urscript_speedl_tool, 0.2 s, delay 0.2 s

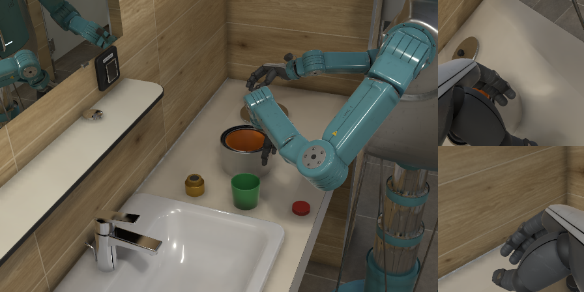R 89 902 1720, -75 59 -29, -35 1 94, 19, tips 15 30 124, 21 64 125, 4 64 125. L 118 933 1364, -9 99 -14, -34 -16 -93, 63, tips 15 -8 124, 21 -86 125, 4 -86 125. Base. Camera 1960, -1 55 84, 100 3 0

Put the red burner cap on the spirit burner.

speedl(in_tool([0.000, 0.000, 0.000, 0.00, 0.00, 0.00]), a=5) # right
rq_move(205) # right
set_thumb([0.000, 0.000, 0.000]) # right
set_index([0.000, 0.000, 0.000]) # right
set_middle([0.000, 0.000, 0.000]) # right
speedl(in_tool([0.186, 0.097, 0.085, 0.18, 0.09, -0.60]), a=5) # left
rq_move(86) # left
set_thumb([0.000, 0.000, 0.000]) # left
set_index([0.000, 0.000, 0.000]) # left
set_middle([0.000, 0.000, 0.000]) # left
set_base([0.000, 0.000, 0.00])
